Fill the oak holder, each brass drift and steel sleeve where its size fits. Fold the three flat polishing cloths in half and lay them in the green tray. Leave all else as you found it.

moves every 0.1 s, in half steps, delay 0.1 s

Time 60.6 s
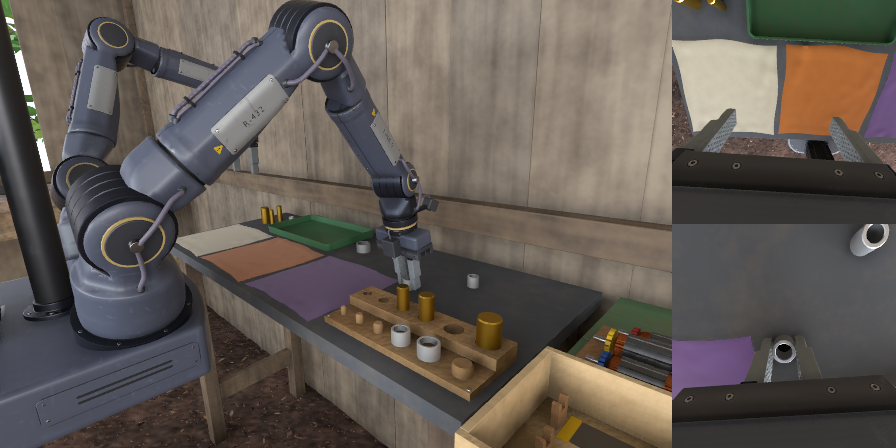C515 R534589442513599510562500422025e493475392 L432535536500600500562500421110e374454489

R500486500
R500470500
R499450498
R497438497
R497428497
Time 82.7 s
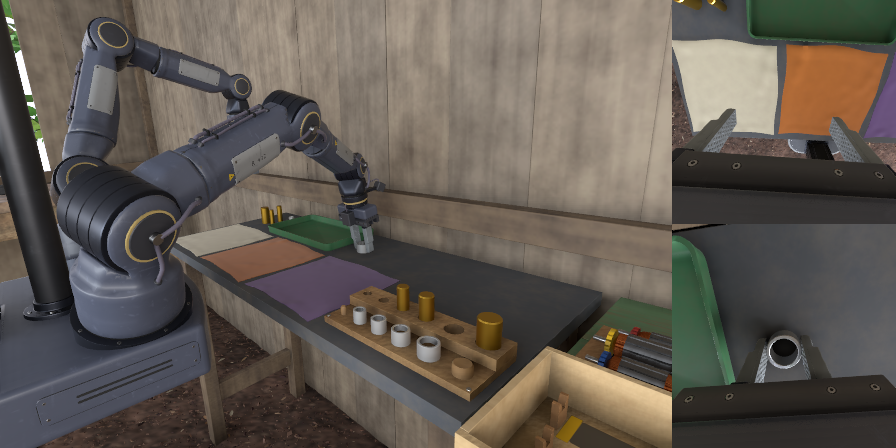C515 R514589506514599510562500422037e479500433 L432535536500600500562500421110e374453489

hold
R499484498
R499466498
R499444498
R499434496
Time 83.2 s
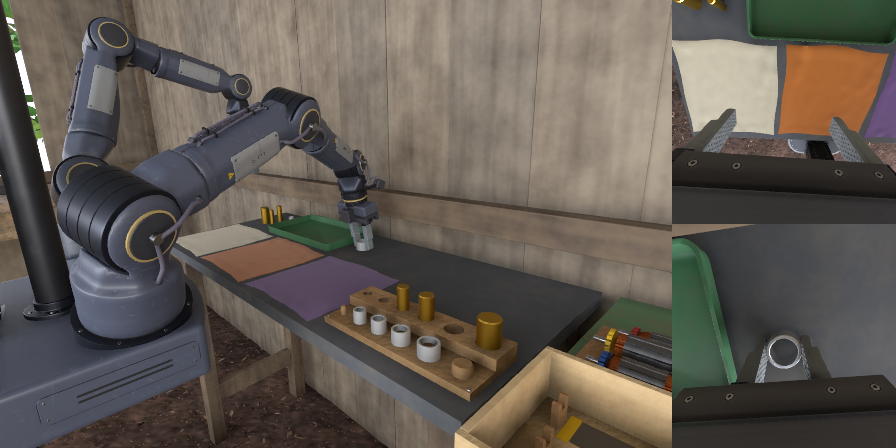C515 R514585506514599510562500422037e478497432 L432535536500600500562500421110e373453489

R501424494e502470483
R501424486
R506444461
R510468437
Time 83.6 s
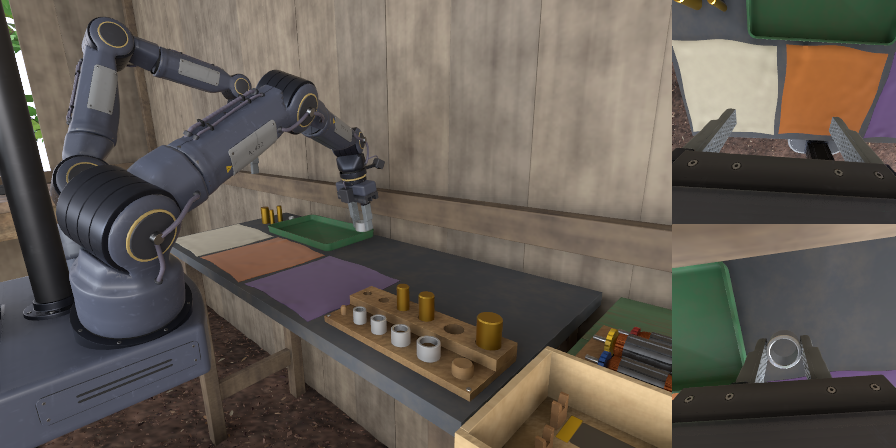C515 R515570504514599510562500422037e479488427 L432535537500600500562500421110e374453489

R514488420
R515494415
R512498414
R512500414
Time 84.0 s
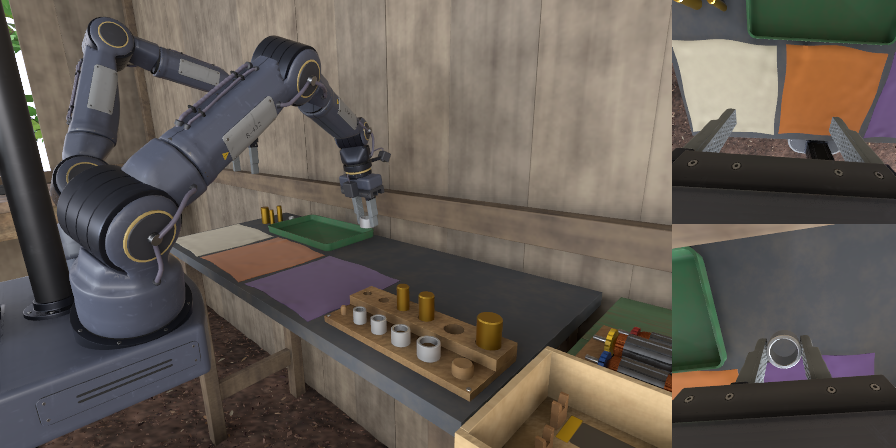C515 R517568489514598511562500422037e482477414 L432535536500600500562500421110e374453489

R513498416
R515498415
R513498416
R512498417
